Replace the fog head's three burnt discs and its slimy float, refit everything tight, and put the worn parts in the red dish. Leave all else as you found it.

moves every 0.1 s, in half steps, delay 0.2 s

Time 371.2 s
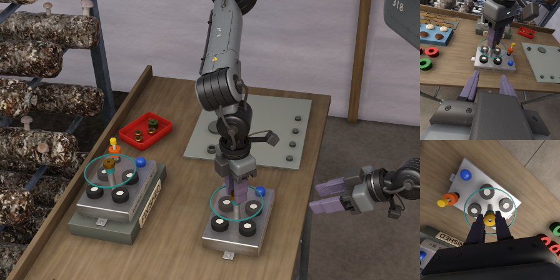C538 R505749525500600500533500406025e507655593 L547737508419550530535500594048e620683417

R500498500500520500500
hold
hold
R500500500
R500500500500492500500
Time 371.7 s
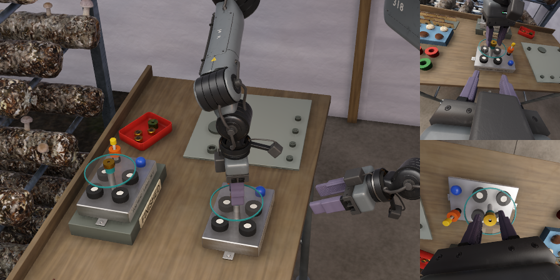C538 R505749525500600500507500400038e508656594 L547737508419550530535500594048e620683417

R500500500500456500500
R500500500500418500500
R500500500500400500500e488476495
R500500500500396500500
R500500500500396500500
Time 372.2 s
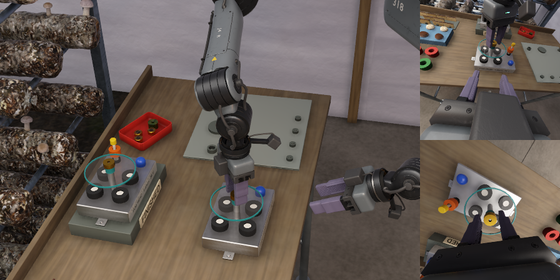C538 R505749525500600500555500417038e506653593 L547737508419550530535500594048e620683417

R500500500500398498500
R500500500500396500500e489472489
R500498500500396500500
R500500500500396500500
R500500500500396500500
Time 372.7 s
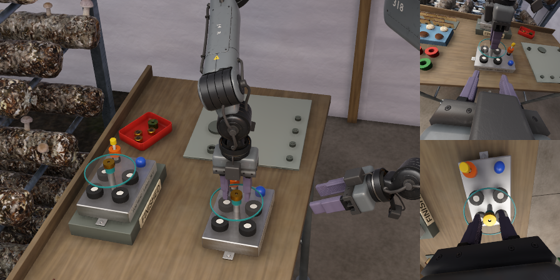C538 R505749525500600500600500500038e503646590 L547737508419550530534500594048e620683417

R500500500500396500500e491470484
R500500500500396500500
R500500500500396500500
R500500500500396500500
R500500500500398500500e493468482
